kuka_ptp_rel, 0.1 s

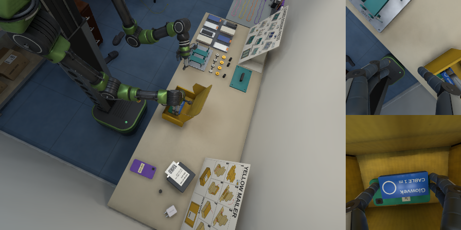R joints -14 21 80 37 -83 104, 616 -28 882, 14 0 -99, -4 -100 0, 106, tips 0 -61 145, 12 62 147, -12 62 147. L joints 5 9 119 30 -99 141, 522 204 1003, 0 0 -100, 69 -73 0, 60, tips 0 39 146, 12 -38 147, -12 -38 147. Torso joints 668. Base. Camera 680 -490 1887, -7 36 -93, 92 39 8

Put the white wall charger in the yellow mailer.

R: GRIP(114.0)
